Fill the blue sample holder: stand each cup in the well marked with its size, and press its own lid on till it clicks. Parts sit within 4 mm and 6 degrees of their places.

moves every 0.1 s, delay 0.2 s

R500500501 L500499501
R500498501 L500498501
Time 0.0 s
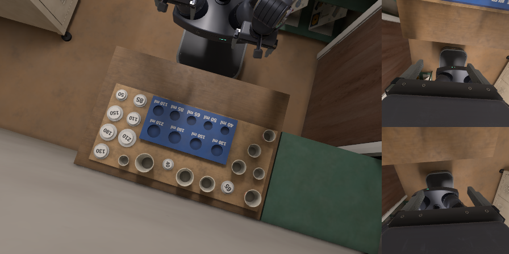C581 R487708386501600500404501527110e463681454 L552713353500600500404500527110e597682411

R500493501e500493500 L500493501e500493500
R501486501e500486500 L500486501e500486500
R501480501e500481500 L500480502e500481500
R501476501e501480498 L501476501e499480499
R500475501e501479498 L501475501e498479499
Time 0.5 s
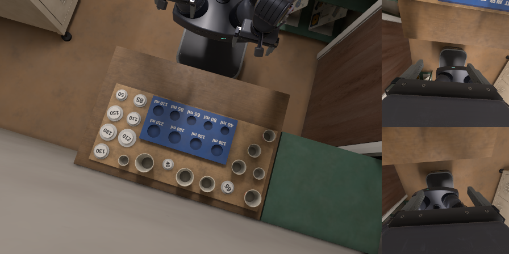C581 R487704386501600500404501527110e463678454 L552709352500600500404500527110e596679410

R500476501e500480499 L500477501e499480499
R500477502e500479499 L500477501e500479499
R500480501e500480500 L500479501e500480500
R500479501e500479500 L500479501e500479500
R501479501e500479500 L500479501e500479500
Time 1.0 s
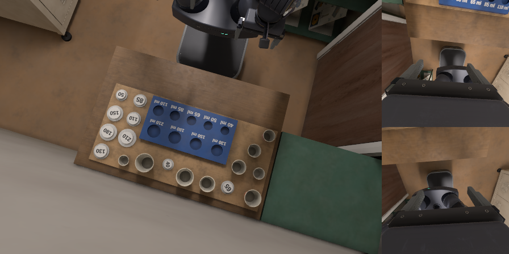C581 R487691386501600500404501527110e464667453 L552696352500600500404500527110e596668410

R501479501e500479500 L501479501e500479500
R500478501e500479500 L500478502e500479500
R500478502e500479500 L500478502e500479500
R500480502e500480500 L500480501e500479500
R501480501e500480500 L501480501e500480500
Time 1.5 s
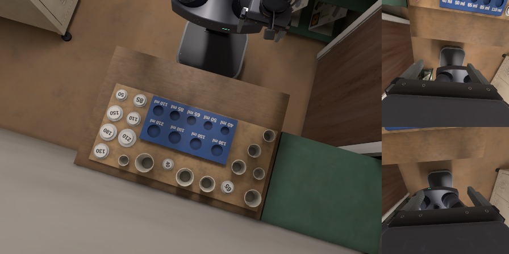C581 R487679386501600500404501527110e464656453 L552684353500600500404500527110e596656410

R501480501e500480500 L501480501e500480500
R500483501e499480501 L500483501e501480501
R500489501e499483503 L500489501e502483501
hold
hold
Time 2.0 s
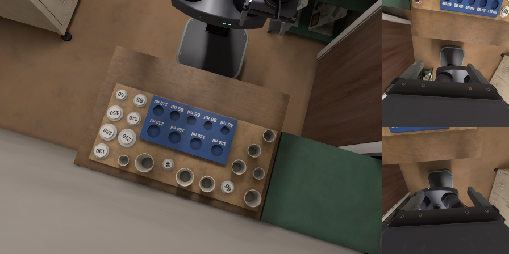C581 R487670386501600500404501527110e463644453 L552674352500600500404500527110e596645410

R500499501
hold
hold
B501500500
B509503499
L500499501 B523509497
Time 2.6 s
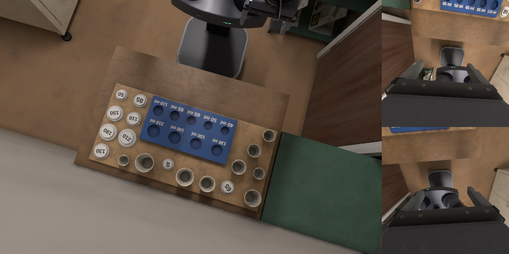C581 R487669386501600500404501527110e463642454 L552674352500600500404500527110e597643411

B536515496
B545518495
B545518495
B538515496
B526510497
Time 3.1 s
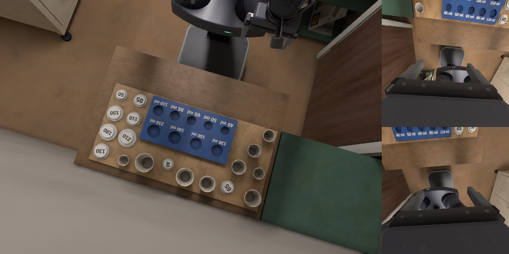C581 R487669372501600500404501528110e465642439 L552674337500600500404500528110e598643395

hold
hold
hold
hold
hold
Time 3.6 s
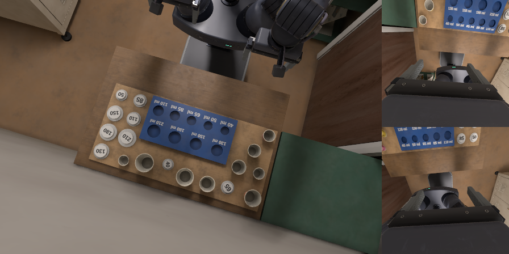C581 R488669360501600500404501529110e466642428 L553674325500600500404500529110e599643383

hold
hold
hold
hold
hold
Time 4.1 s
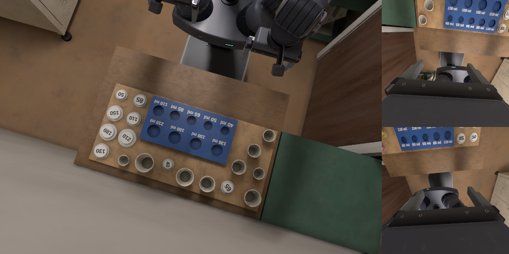C581 R488669360501600500404501529110e466642428 L552674325500600500404500529110e598643382

R498504495499500501474 L498504496499500500462
R496510488498500501500 L496510490498500501500
R493517480497500502500 L493516482496501501500
R490521473495500502500 L491521476495501502500
R489526467494500502500 L489526471494501502500
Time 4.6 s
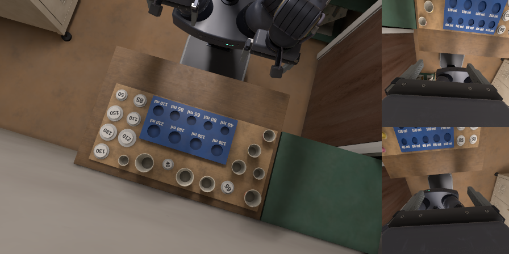C581 R487671357500600499404500529110e466642427 L551676323500600499404500529110e598643381

R488530463494500502500 L487529467493501502500
R486532461493500502500 L486531465492502502500
R487531461493500502500 L487531465493502503500
R487531461492500502500 L486531466493501503500
R487530461492500502500 L487530466492501503500
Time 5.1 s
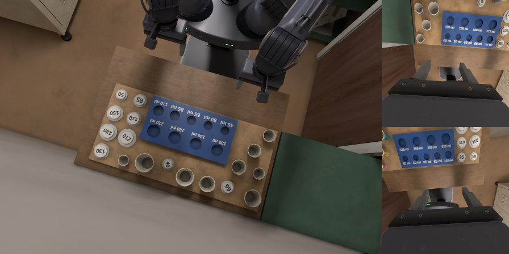C581 R480686338496599489404500529084e465644420 L545691306496599488405500532072e594645375

R487530461493500502500 L486529466492502503500
R487531460493500502500 L486530465492502502500
R487531460493500502500 L486531465493501502500
R487530461493500502500 L487530466493501503500
R487531460492499502500 L486530465492501503500
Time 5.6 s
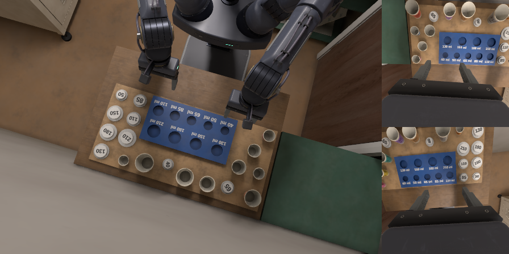C581 R473704316492597477404500530084e465648407 L537708286491596475406500535072e587649365

R487530460492499502500 L486530465492501503500
R487530461493500502500 L486529466493502503500
R487530461493500502500 L487529466493502503500
R487531460492500502500 L486530465492501503500
R487530460492500502500 L486530466492501503500
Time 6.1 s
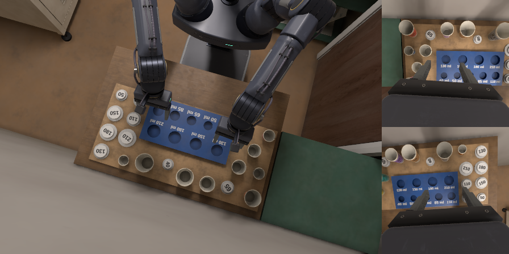C581 R466721294489593465404500529084e464656392 L529725267486592464407500537072e580658353

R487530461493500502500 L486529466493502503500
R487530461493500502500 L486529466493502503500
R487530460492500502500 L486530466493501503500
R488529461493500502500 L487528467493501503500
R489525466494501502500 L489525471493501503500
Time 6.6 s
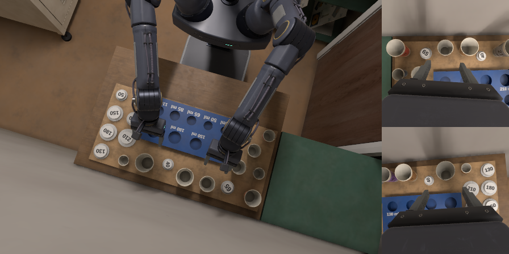C581 R458739272486587453404500529084e465670376 L522742247480586453408500540072e573672341

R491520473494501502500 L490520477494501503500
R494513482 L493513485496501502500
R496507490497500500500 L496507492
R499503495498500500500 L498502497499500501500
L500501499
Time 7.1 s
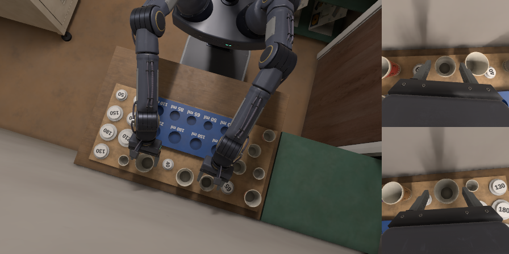C581 R453752255483582445404500529084e466686364 L516755233475580445409500541072e567688332

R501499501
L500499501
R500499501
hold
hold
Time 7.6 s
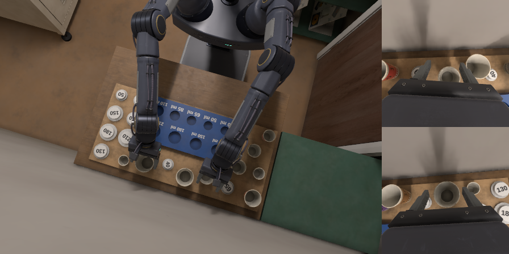C581 R452753253483581444404500529084e466688363 L515756231474579444409500541072e567691332

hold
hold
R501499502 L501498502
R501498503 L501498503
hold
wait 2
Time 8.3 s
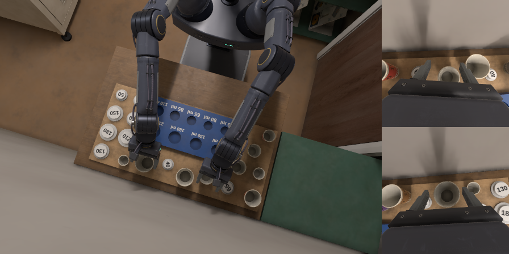C581 R452753253483581444404500530084e466688363 L515756232474579444409500541072e567690332

L500500503500502499500
L500499505501504499500
L500499507503506498500
L500500509504508498500
L500501511504510498500
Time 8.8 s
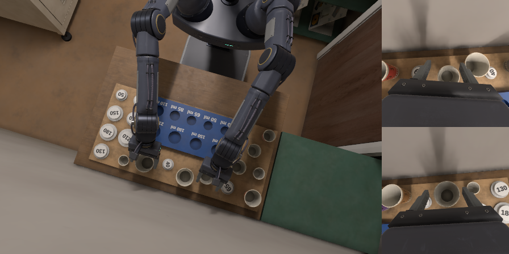C581 R452753253483581444404500529084e466688363 L515756232474580445410500544072e567690332

L499500512504510497500
L499500512504510497500
L499500510504508498500
L500500506503505498500
L500500504501503499500
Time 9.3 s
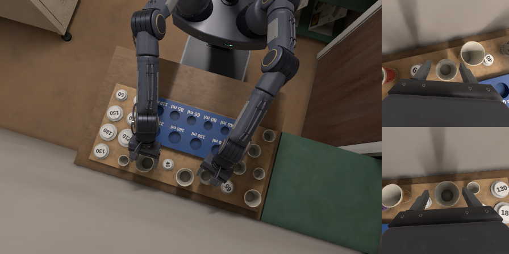C581 R452753253483581444404500529084e466688363 L515757237469585457419501559072e570691331

hold
L501498502500501500500
hold
hold
hold
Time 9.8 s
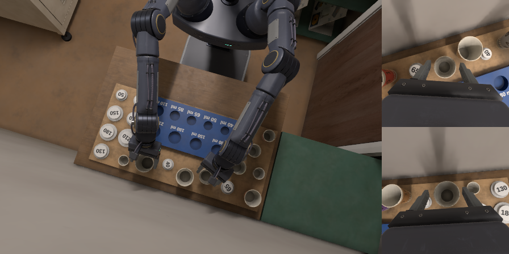C581 R452753253483581444404500529084e466688363 L514757239468586461423500564072e571692330

R499501500501500500500
R497504499501499500497 L500501502500500500497
R498511499 L500510501
R500516500501500500500 L500518501501500499500
R500515501 L501517501
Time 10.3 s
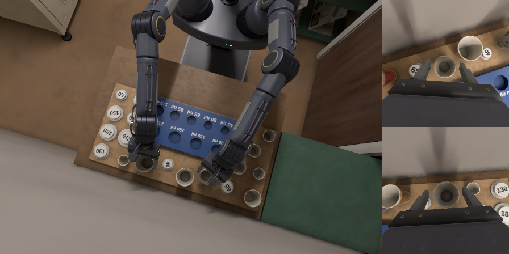C581 R451754253483582445404500529084e466690363 L514758239468586461423500564072e571692330

R500512502500500500497 L501512501500500500497
R500505502 L501506502
R500501502500500500497 L500502502500500500497
hold
L500499502500500500497
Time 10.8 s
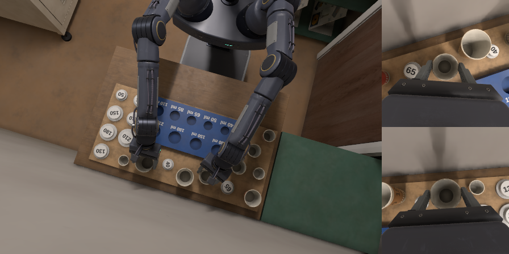C581 R451761253483582445404500529077e466693361 L515765239469587462423500564064e570696329

R500499501499500500497
hold
R500499501500500500500 L500499501500500500497
R501498502500500500497 L500498501
R501493503 L501493502
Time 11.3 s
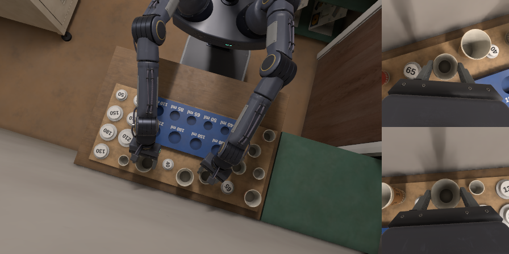C581 R451761253483582445404500529074e466693361 L514765239469587462423500564061e570696329

R502486506 L503487505499499500497
R504481514500500500497 L506481510499496500500
R506479523e494472516 L508479516500493500500
R508483533 L511482525500490500497
R509490541500500500497 L514488532500487500500
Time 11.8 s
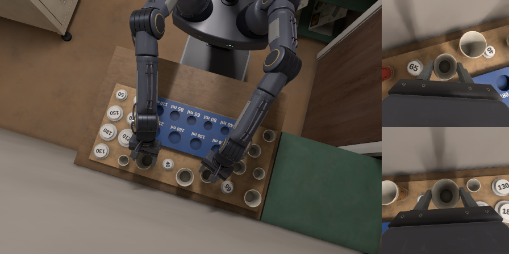C581 R452755256483582445404500529070e465687364 L516759242470587460420500561058e572690331

R509495546 L517493536500485500500
R509498545 L516497536500485500500
R508500540 L514500533500487500497
R507501533501500500497 L512500527501490500500
R505501523501500500496 L509500519501492500500
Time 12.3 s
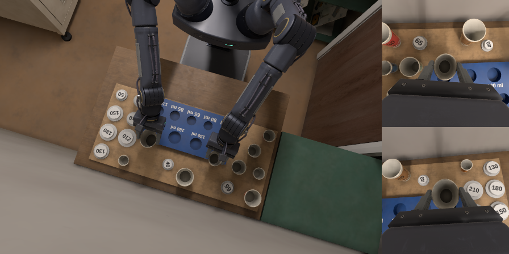C581 R457751278483581444404500529068e465667379 L524755259481586454408500539056e573669343

R503500513500500500508 L505499511500495500500
R501500507500500500508 L502500506
R501499503 L501499502500500499497
R501499502 L501499501500500499496
L500499501500500500508
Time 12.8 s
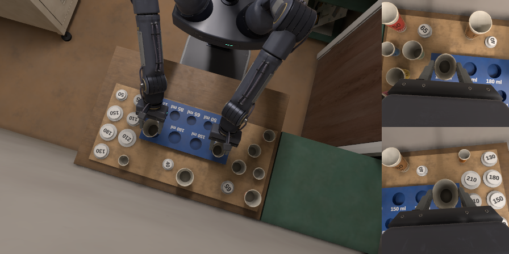C581 R459751287483582445404500529065e467660385 L527755266486587452404500529054e571662350

L500499502500500500508
hold
L501499501500500500508
R501499501500500500508
hold
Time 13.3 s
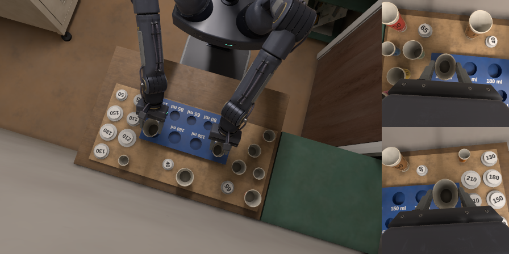C581 R459751287483582445404500529065e467660385 L527755266486587452404501529052e571662351

hold
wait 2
R500500501500500500508 L500500501
hold
R500499501
hold
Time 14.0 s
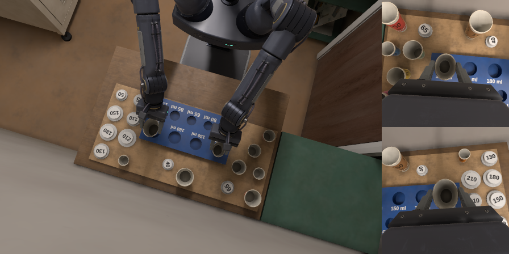C581 R459751287483582445404500529064e467660385 L527755266486587452404501529052e571662350

hold
R500501500 L500499501500500501500
R499503500 L500500501
R499506500 L500506501
R500509500 L500512502
R500512501 L500515502
R500512501 L500514501
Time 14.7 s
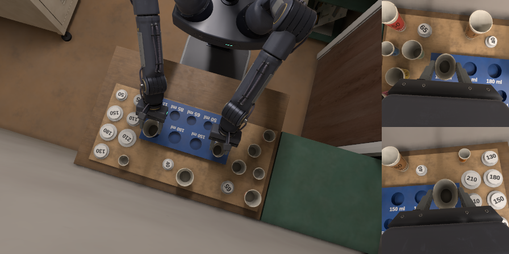C581 R458753287483582445404500529064e466661384 L527756266485587453404500529052e571663350

R501510501 L500510501
R501507501500500500520 L501507501500500500519
R500504501 L501504501
R500501501
L500499501
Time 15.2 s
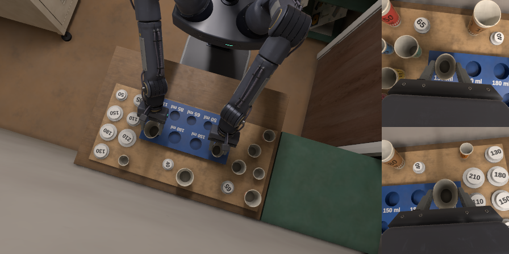C581 R458759287483582445404500529064e468663381 L527763266485587453404500529052e569665348

hold
hold
R500497501 L500498501
R500492501 L500492501
R500485501500500500497 L501485501500500500497
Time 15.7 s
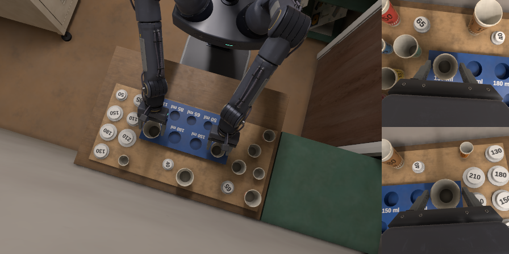C581 R458759287483582445404500529084e468663381 L527763266485587453404500529071e569665348

R496478500501501499500 L504477501501499500500
R489476499503502499500 L510474501502498500500
R475486496506503498500 L523481500503497499500
R464500492507503497500 L536494500504497499497
R457507490507503497497 L542505500505497499500
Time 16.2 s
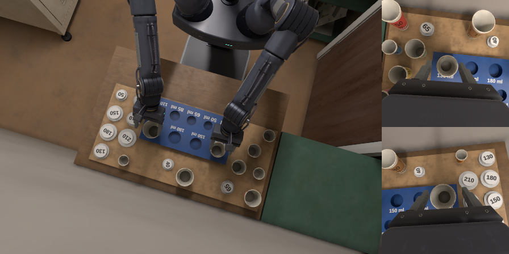C581 R455750286483584448405500531080e464661385 L530753266486588454404499527068e572662350

R458508490507504498500 L542508500505496499500e524503494
R463515492507504498497 L543509500505496499500
R471525494506504497500 L543509500505496499500
R481529497505503498497 L537508500504496499500
R490528500505503499500 L530506500504497499500
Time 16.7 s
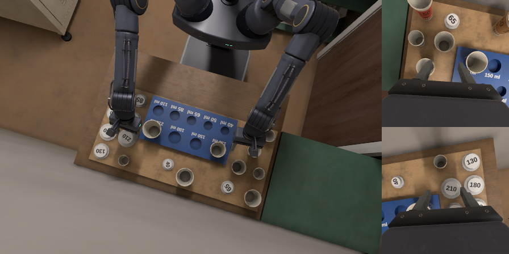C581 R433756281485591462407500537075e453675378 L553757266491592462402499521065e585661349

R496521501503502499497 L522504501
R500512501501501499500 L512502501501499499500
R501505502501501500497 L506500501
R500502502 L502500501
R500500501500500500497 L501500501
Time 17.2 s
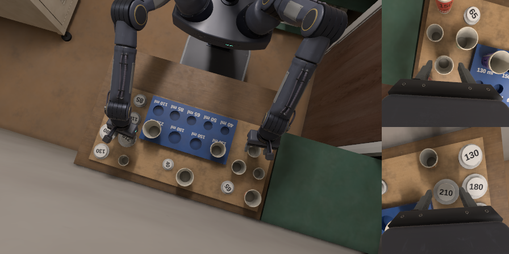C581 R429768280486594468409500541065e451686372 L565759265494594466401500517065e591662348

hold
hold
R500507500500500500497
R500515500 L501501501500500500497
R499515501499500500497 L501510501
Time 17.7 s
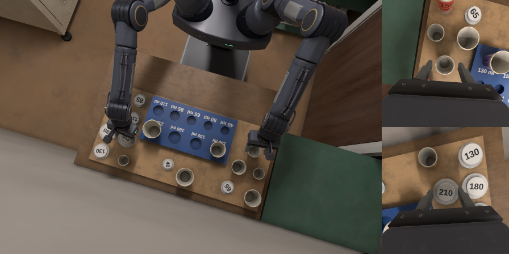C581 R429769280486594469409500541059e451686371 L565760265494594466401500517065e591662348

R500509501 L501518502
R500504501500500500497 L501517502500500500497
L501512501
R500499501500500500497 L500506501500500500497
hold
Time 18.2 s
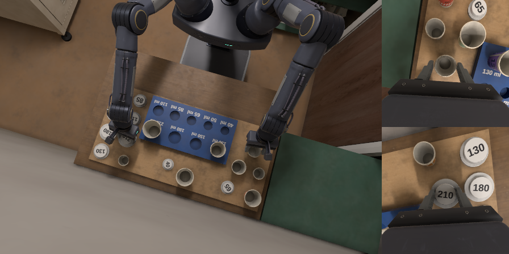C581 R429775280486594469409500541054e451689370 L566766266494594466401500517059e591665346

L500499501500500500497
hold
hold
L500500501500500500497
hold
R501498501 L500499502
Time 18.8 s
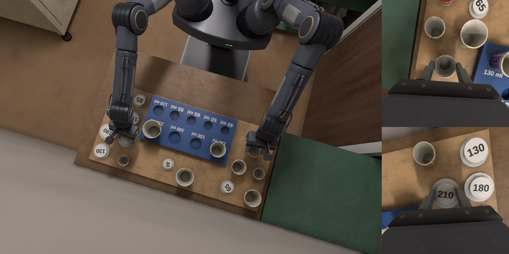C581 R429775280486594469409500541053e451689370 L566767265494594466401500517054e590666345

R501494501 L497493503500501500497
R500487502 L493487506
R501479502 L483483512500503500500
R502472502500499500500 L474482518500506500497
R505466502500498500500e499488507 L464480524500508500500
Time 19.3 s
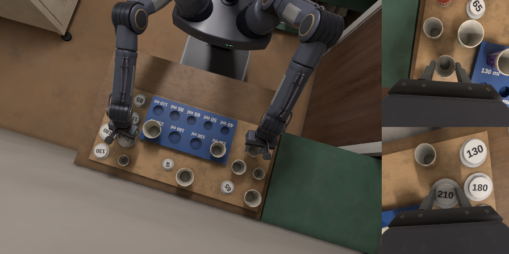C581 R429772280486594469409500541053e451688370 L564765267494594467402500517050e590664347

R509464503500497500500 L460479527500508500500
R514465504500497500500 L457478528500509500500
R521467506500496500500 L457479529500509501497
R528475508500497500500 L458479529500509501496
R534483509500497500500 L457480529500509500508
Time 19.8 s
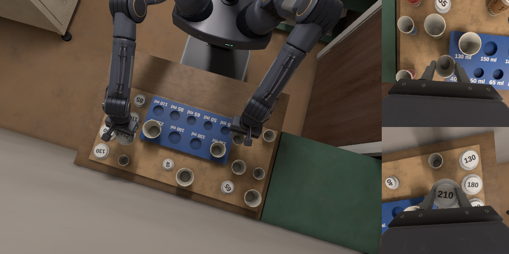C581 R433755281487594468407500538053e452679375 L545754279490594468405500531048e585656355

R536491509500497500500 L458480528500509500508
R537496509500497500500 L459480528500509500500
R534499509500497500500 L463482525500507500500
R527502508500497500500 L470485521500506500500
R517504505 L480490514500504500500
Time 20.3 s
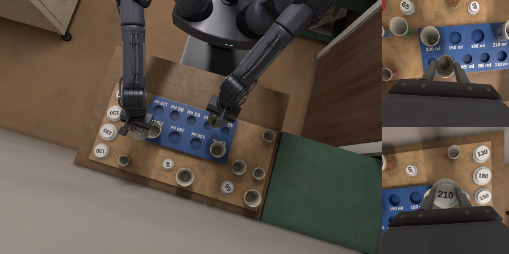C581 R450747285489594467405500532053e458669380 L522744294484594470412500547046e580652362

R510504503500499500500 L488494509500503500500
R504503502 L495497504
L498498502
R501500501
hold
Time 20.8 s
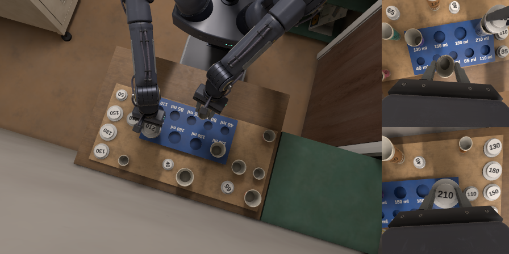C581 R459749287490594467404500529053e461667381 L511739301482594471415500553046e576651364

hold
hold
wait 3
R500507500
R500514499 L501500501500500501500
R500514499 L501500500
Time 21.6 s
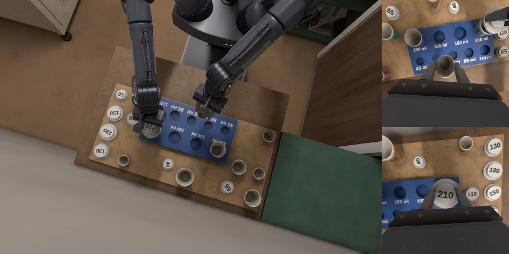C581 R459749287490594467404500529053e461667380 L511739301482594471415500553046e576651364

R500509501500500500505
R501509502
R501511502
R501516502
R501519502
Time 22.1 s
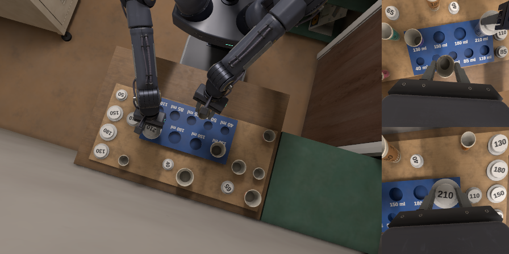C581 R459755287490594466404500529053e461669378 L511739301481594471415499553046e577651364

R501519502
hold
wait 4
L499499499
hold
hold
